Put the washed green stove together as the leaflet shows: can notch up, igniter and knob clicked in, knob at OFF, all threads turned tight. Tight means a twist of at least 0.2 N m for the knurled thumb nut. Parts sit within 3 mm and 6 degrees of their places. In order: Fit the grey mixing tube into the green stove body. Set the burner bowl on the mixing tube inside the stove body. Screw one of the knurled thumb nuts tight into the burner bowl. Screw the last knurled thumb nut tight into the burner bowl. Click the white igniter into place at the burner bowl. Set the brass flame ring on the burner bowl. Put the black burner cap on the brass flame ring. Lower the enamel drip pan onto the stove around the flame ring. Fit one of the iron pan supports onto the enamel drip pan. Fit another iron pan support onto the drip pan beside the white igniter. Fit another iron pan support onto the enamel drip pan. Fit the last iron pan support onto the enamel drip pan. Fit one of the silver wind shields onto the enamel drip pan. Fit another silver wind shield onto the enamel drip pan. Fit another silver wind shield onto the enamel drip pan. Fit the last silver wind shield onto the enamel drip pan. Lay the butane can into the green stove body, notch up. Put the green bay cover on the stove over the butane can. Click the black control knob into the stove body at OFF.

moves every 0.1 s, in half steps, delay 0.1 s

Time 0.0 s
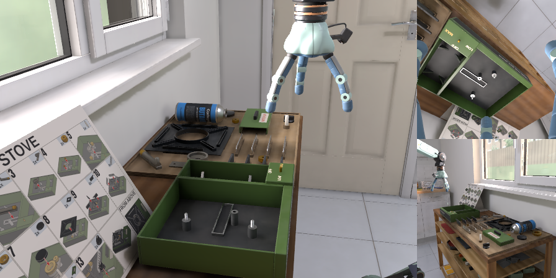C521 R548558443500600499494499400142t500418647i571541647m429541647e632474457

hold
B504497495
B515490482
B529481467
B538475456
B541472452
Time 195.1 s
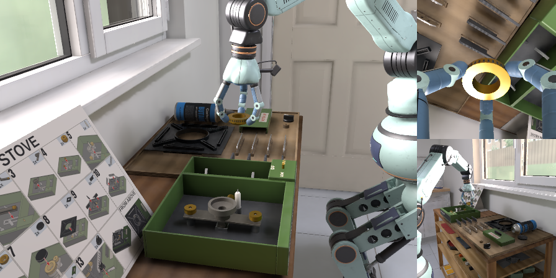C521 R520584493493600501478499403051t500466646i529517646m471517646e596501539

B499523500
B499527500
B500530500
B500532500
B499533500
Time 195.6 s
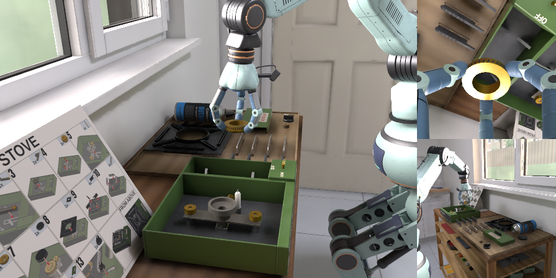C521 R517584479493600501478500403051t500466646i529517646m470517646e593501526

B499535500
B499536500
B499538500
B499538500
B500536500
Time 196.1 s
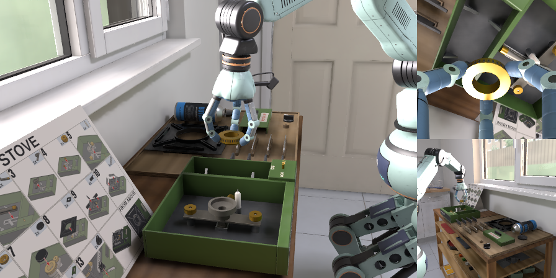C521 R512584457493600501478500403051t500466646i529517646m470517646e588501503

B500535500
B499534500
B499532500
B499529500
B500526500
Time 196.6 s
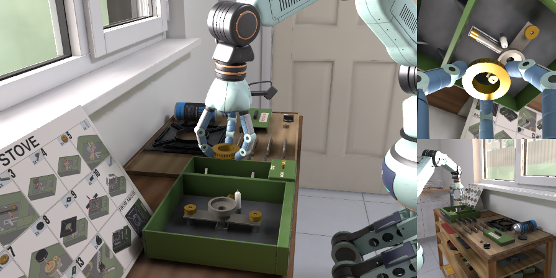C521 R509584441493600501478500403051t500466646i529517646m470517646e585501488

B500523500
B499519500
B499514500
B500510500
B500506500
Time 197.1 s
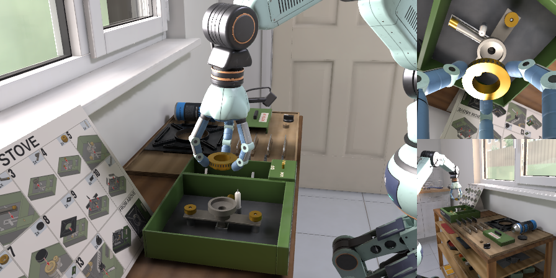C521 R507584430493600501478500403051t500466646i529517646m470517646e583501476

hold
hold
hold
hold
hold
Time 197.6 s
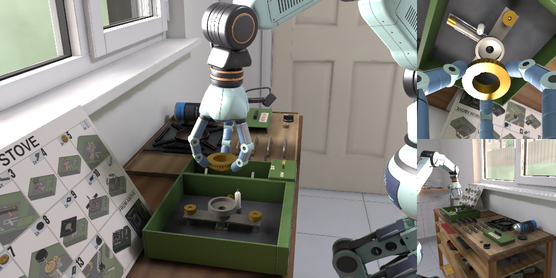C521 R507584430493600501478500403051t500466646i529517646m470517646e583501475

hold
R499500498
R498510496
R498542496
R499574498
R499582498
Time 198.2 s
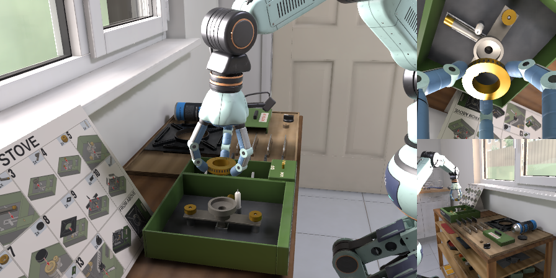C521 R506588429493600501478500403051t500466646i529517646m470517646e581503475

R500570500500502500500
R500538500
R500510500
hold
hold
R500502500502500499500
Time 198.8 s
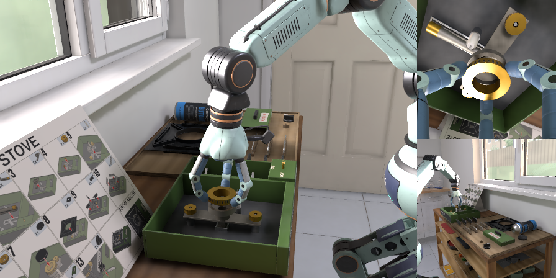C521 R506602429493600501477500403051t500466646i529517646m470517646e578507473

R500504500505500497500
R500506500505500497500
R500508500504500498500
R500508500
R502510499
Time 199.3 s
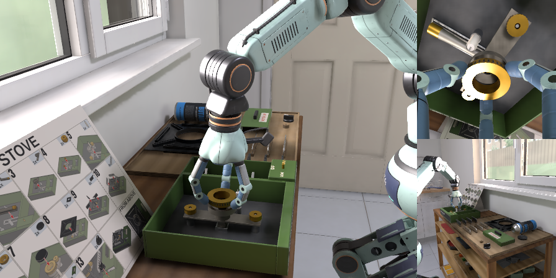C521 R506604429495600505477503403051t500466646i529517646m470517646e577509471

R500510500
R500508500
R500506500
hold
hold
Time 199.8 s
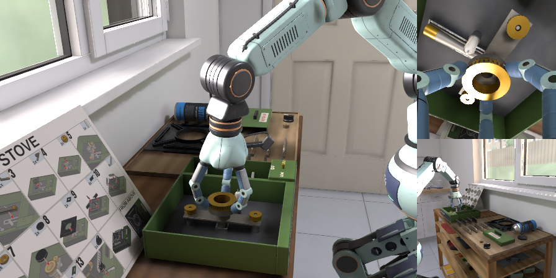C521 R506606429495600504477503403051t500466646i529517646m470516646e577510471

Rt500513496i486490495m515490494
Rt500504499i495496499m505496499
R500502500t500499500i501501500m499500500
R501500502t500497500i503502500m497502500
Rt500496500i504503500m496503500
R498496501t500490500i509505500m491506500
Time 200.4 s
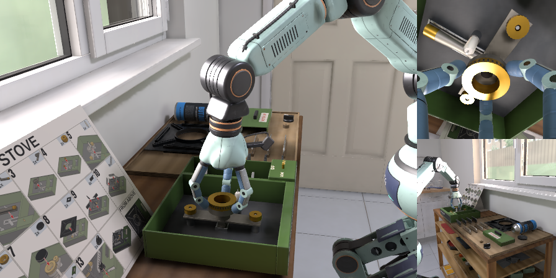C521 R507606429495600504477503403056t500464647i531518646m469517646e577510471

R500490500t500492500m493505500
R500482500t500495500i505503500m495503500
R501466506t500499500m499501500
R503456519
R503464556
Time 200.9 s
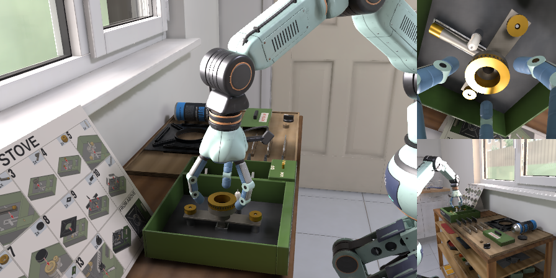C521 R506601430495600505477503403073t500455647i538522646m461522646e578508472

R505482591499502498500
R507492610499504498500
R508494616
R508496616500504500500
R508498616500504500500
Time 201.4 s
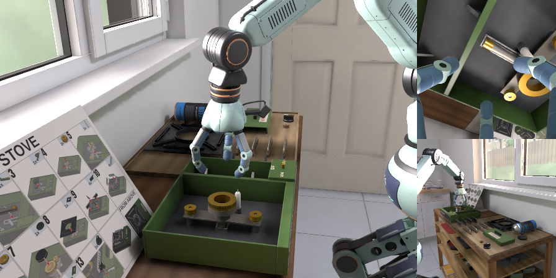C521 R508596453495600504475503403073t500455647i539522646m461523646e583497485

R507500615499504498500
R507500615499506498500
R507500615
R507500615500504500500
R508500616499506498500
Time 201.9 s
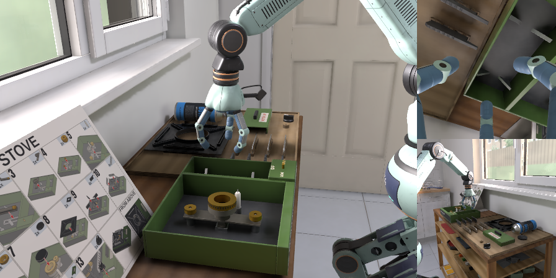C521 R510596485496600503471501404073t500455647i539522646m461523646e588491499

R507500615499506498500
R507500615502506499500
R507500615502506499500
R507500615499506498500
R507500615499506498500
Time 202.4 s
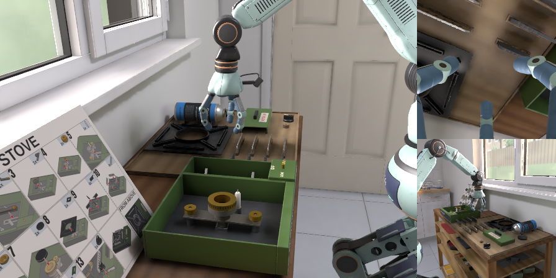C521 R512596521497600502465501406073t500455647i539522646m461523646e590490513

R505500615500506500500
R505500615500506500500
R507500615499506498500
R507500615501506497500
R507500615502506499500
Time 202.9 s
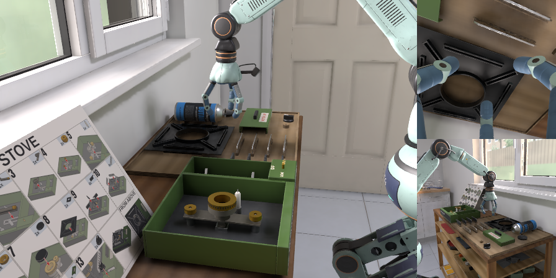C521 R514596549498600500460499408073t500455647i539522646m461523646e588493523

R507500615500506500500
R507500615500504500500
R507500615500504500500
R507502615500504500500
R505504615502504499500
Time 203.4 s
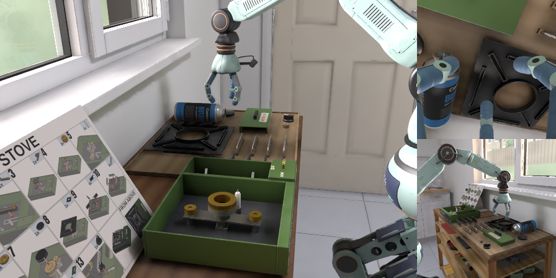C521 R516596581498600500456499410073t500455647i539522646m461523646e585501537

R505508615502504499500
R507514610500504500500
R505536593500504500500
R503556570
R501568538
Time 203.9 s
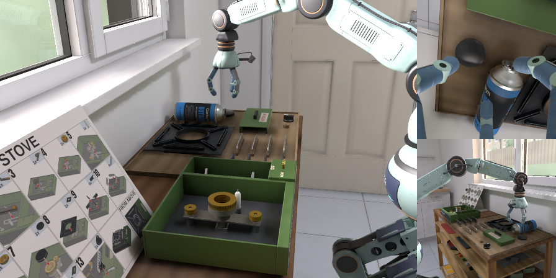C521 R518600611499600499453499412073t500455647i539522646m461523646e582519555

R499562512
R500538500
hold
hold
hold
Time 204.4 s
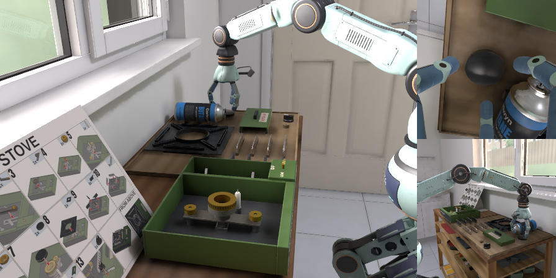C521 R518612616499600500453499412073t500455647i539522646m461523646e580527559

R501510502
R500518504
R499524503
R500526500
R500522500
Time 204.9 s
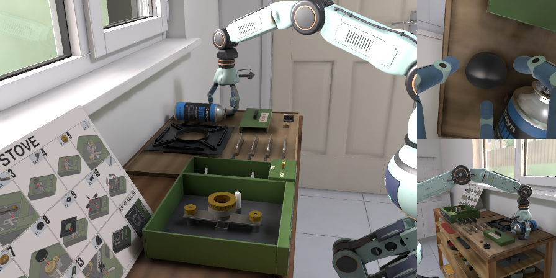C521 R518615617499600500453499412073t500455647i539522646m461523646e580529559

R500514500
R500510500
R500508500
R500506500
hold
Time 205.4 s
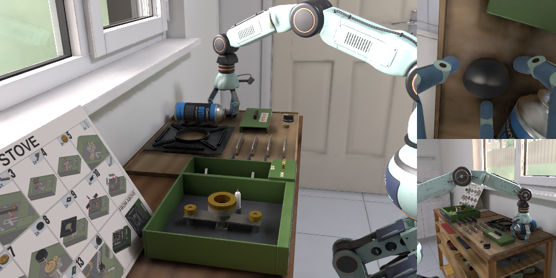C521 R518620617499600500453499412073t500455647i539522646m461523646e579530560

hold
hold
Rt500505500i496498500m504497500
hold
Rt500505500i496498500m504497500
Rt500505500i496498500m504498500
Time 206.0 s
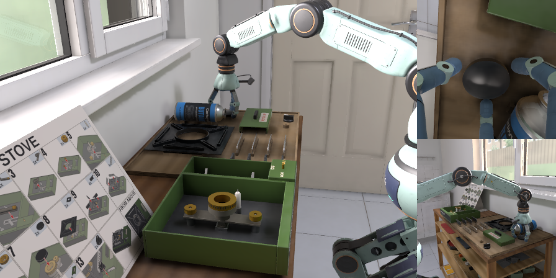C521 R518620617499600500453499412066t500459647i536521646m464520647e579530560

Rt500505500i496498500m504498500
Rt500505500i496498500m504498500
Rt500505500i496498500m504498500
Rt500505500i496498500m504498500
Rt500501500i500499500m501500500
Rt500507498i492495498m509495498
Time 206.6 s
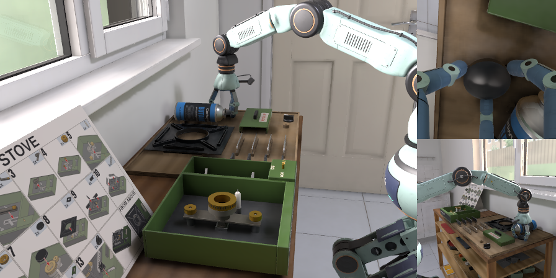C521 R518620617499600500453499412055t500466647i531519646m469518647e579530560

Rt500513495i484490494m516490494
Rt500517494i479487492m521487491
hold
hold
Ri480488492
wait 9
R500490500
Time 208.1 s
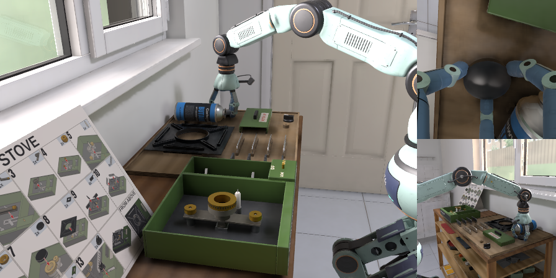C521 R518620617499600500453499412051t500467646i530518646m471517646e579530560

R500476500
R501446497
R499420489
R499416456
R496432419
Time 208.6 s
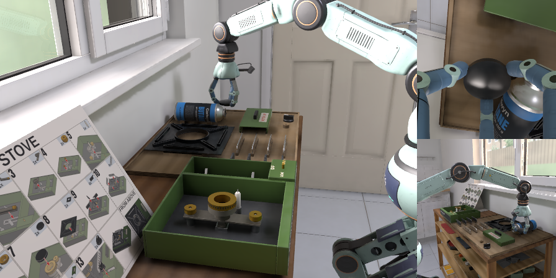C521 R518605613499600500453499412051t500467646i530518646m471517646e581521556

R494450396
R492470388
R492484384
R494490383
R494494383
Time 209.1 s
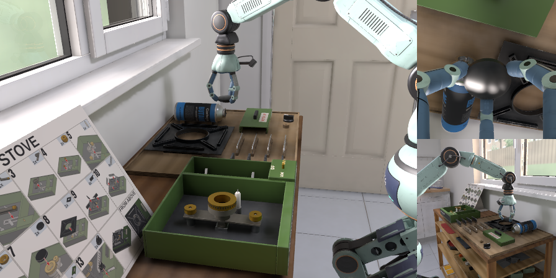C521 R516597582499600500453500412051t500467646i530518646m471517646e585502537

R493496381
R493498381
R492500384
R494500383
R493500381
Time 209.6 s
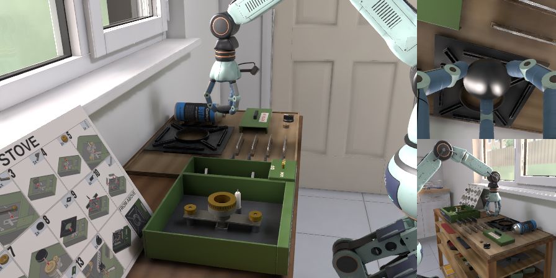C521 R514597553499600500453500412051t500467646i530518646m471517646e587495525

R493498381
R494498383
R492500384
R491500382
R493500381
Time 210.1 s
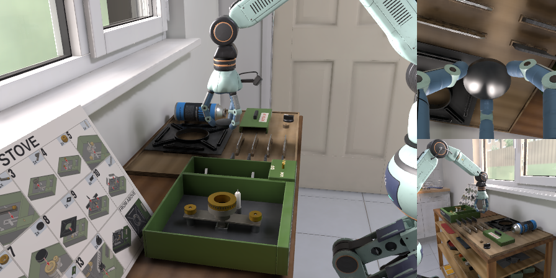C521 R512597520499600500453500412051t500467646i530518646m471517646e588491513

R493498381
R492498384
R491500382
R493502381
R493500381
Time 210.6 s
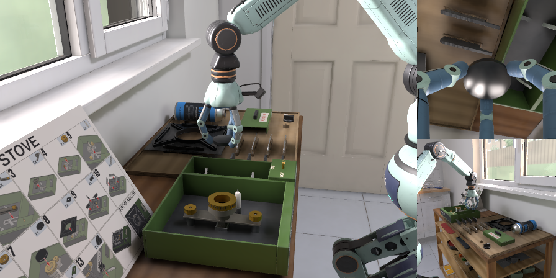C521 R510597487499600500453500412051t500467646i530518646m471517646e587492502

R492498384
R492498384
R492502384
R492502384
R494504383
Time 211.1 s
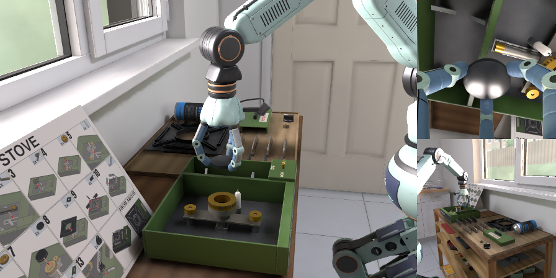C521 R508597454499600500453500412051t500467646i530518646m471517646e582498488

R493506390
R494510410
R495514431
R498510463
hold
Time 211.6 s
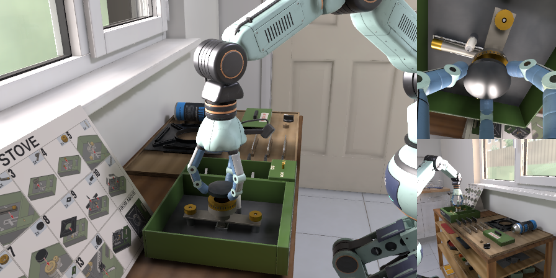C521 R506600429500600500453500412051t500467646i530518646m471517646e577509473

R500498500
hold
R500500500
R499504503499500498500
R497506504
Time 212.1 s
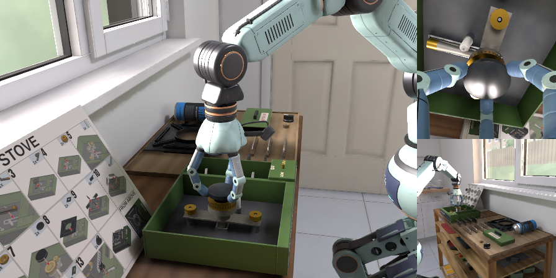C521 R506600429500600499453499412051t500467646i530518646m471517646e577509473

R499508503
R500510500
R500510500
R500508500
R501508502
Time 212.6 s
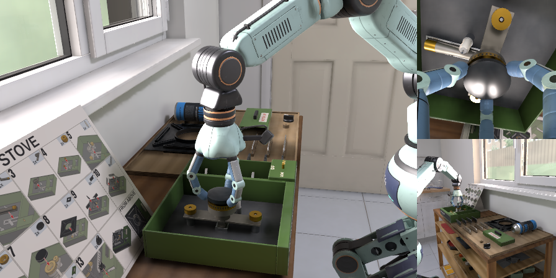C521 R506602429500600499453499412051t500467646i530518646m471517646e576510473

R500508500m519488493
R500506500
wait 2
Rt500512496i484491494m514491495
R500502500t500504499i495497499m505497499
R500500500t500499500i501500500m499501500
Rt500497500i503501500m498502500
R500498500t500495500i504502500m496502500
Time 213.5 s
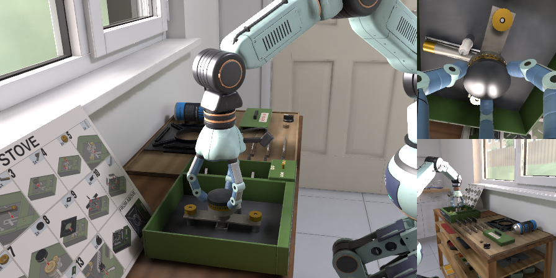C521 R506603429500600499453499412053t500466646i531518646m470518646e576510473

R500496500t500482500i515508500m485508500
R500490500t500473500i524514500m476513500
R499482503500502500500t500471500i525514500m474515500
R496472511500506500500m483510500
R493466526500514500500
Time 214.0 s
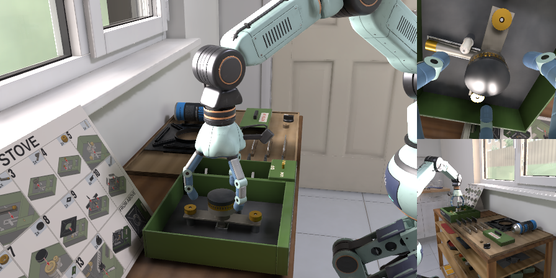C521 R506601430500600499452499412105t500439647i553531647m448530647e576509473

R483468557500528500500
R477478585499542498500
R473484595500552500500
R473490595502558499500
R475496590502560499500
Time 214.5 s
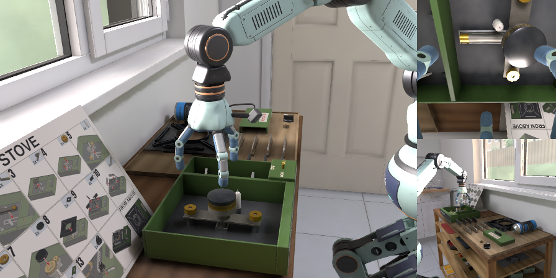C521 R501594447500600498427499431123t500430647i560535647m440535647e577505482

R474498588500560500500
R475498586500560500500
R478500582502560499500
R476502583503562501500
R474504584503560501500
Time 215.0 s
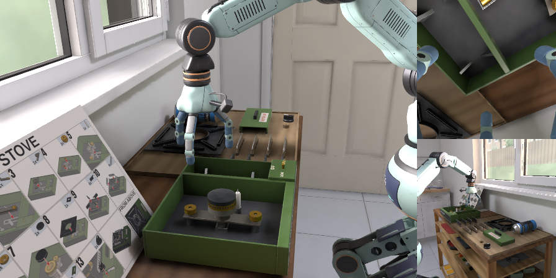C521 R494593473500600499401500488123t500430647i560535647m440535647e575504495

R476506587500560500500
R474512593500560500500
R474520593503556501500
R474528588503550501500
R480538568500538500500
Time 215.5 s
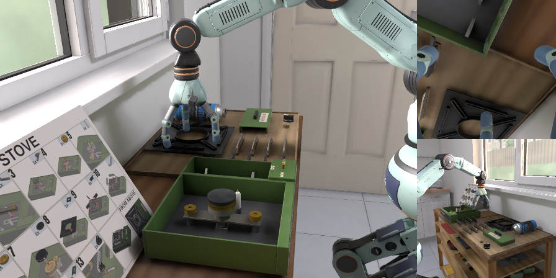C521 R487597498500600500410500543123t500430647i560535646m440535647e570510504

R487542542500524500500
R495528518501512502500
hold
hold
hold
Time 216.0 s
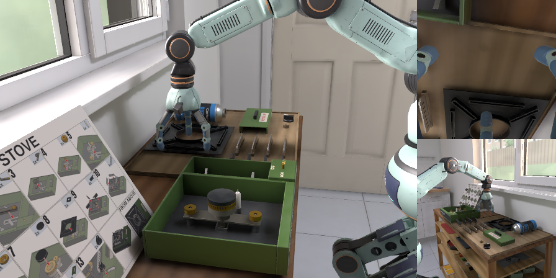C521 R484603506499600499418500557123t500430647i560535646m440535647e568513507

R500500509
R500500522
R502500550500504500500
R505500578500506500500
R505500598500506500500
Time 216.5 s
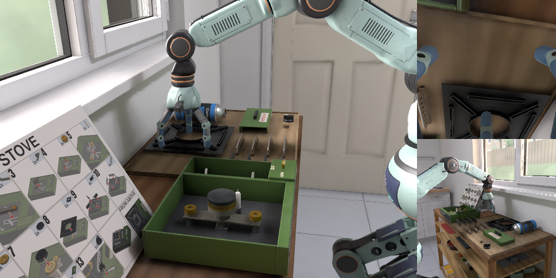C521 R485603512499600500418500558123t500430647i560535646m440535647e568513509

R507500606502508499500
R506502608502510499500
R506504608500510500500
R507510606500508500500
R505516598502508499500
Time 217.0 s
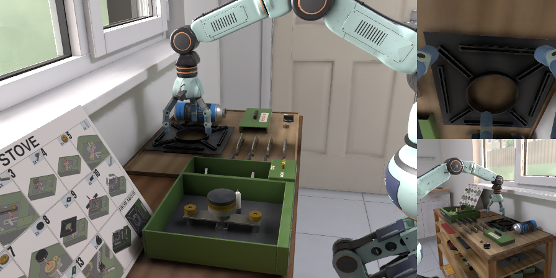C521 R487604543499600499424500565123t500430647i560535646m440535647e568517525

R503528574502506499500
R501536548
R501524524501502502500
hold
hold
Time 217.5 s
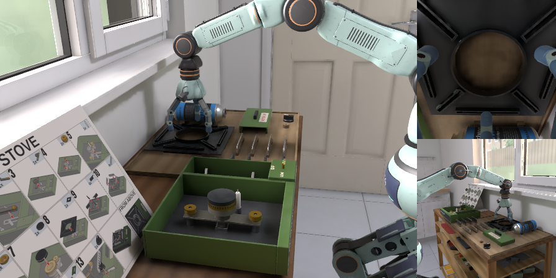C521 R487611558500600500426500568123t500430647i560535646m440535647e567522530

hold
R496508500
R494518501500502500500
R494526501
R498528501
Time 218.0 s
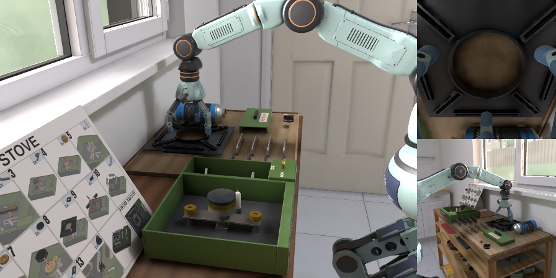C521 R486613558499600500427499568123t500430647i560535646m440535647e565525531

R500522500
R500514500
R500510500
R500508500
R500506500
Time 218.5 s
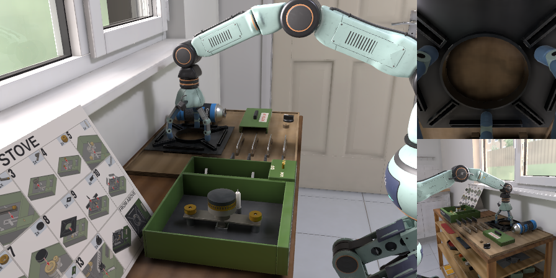C521 R486617558499600500427499568123t500430647i560535646m440535647e565526531

hold
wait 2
Rt500507500i495497500m503498500
hold
Rm503498500
Ri495497500m504498500
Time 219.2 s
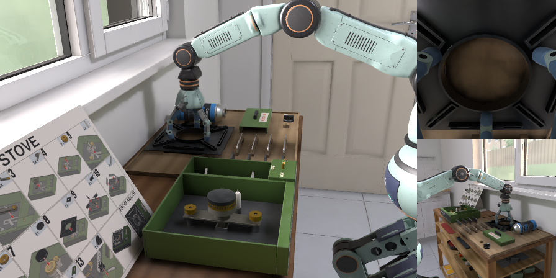C521 R486618558499600500427499568116t500435647i557533646m442534647e565527531

Rt500496500i495497500
Ri495497500m504498500
Ri499500500m504498500
Rm504498500
Rm504498500
Rt500509501i491495501m508495501
Rt500522500i475486498m523487499
Rt500532498i462478493m537479494
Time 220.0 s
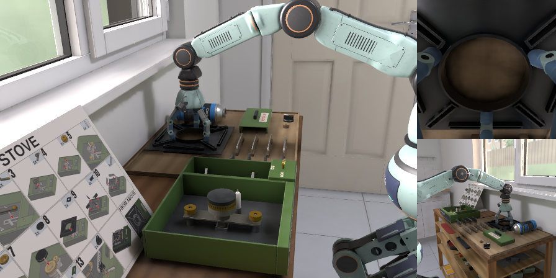C521 R486618558499600500427499568107t500436647i552530647m448530647e565527531

Rt500532496i459477490m540477491
hold
hold
Rt500531497
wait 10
R502490499
R501476497
R503446488
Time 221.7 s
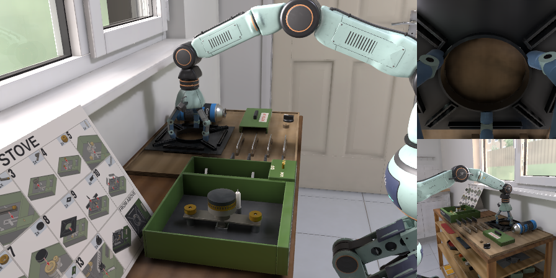C521 R487617558499600500427499568103t500439647i551529647m448530647e565525531

R504422471
R508412443
R513422418
R517442398
R517460389
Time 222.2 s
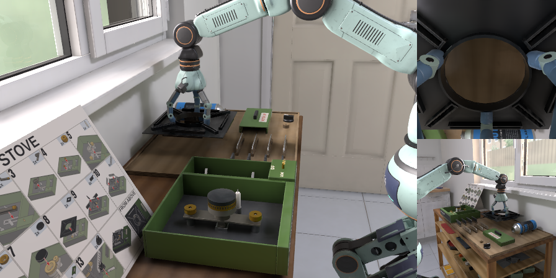C521 R489598543499600500427499568103t500439647i551530647m448530647e572510521

R519474384
R519486384
R518492382
R517496385
R518498382
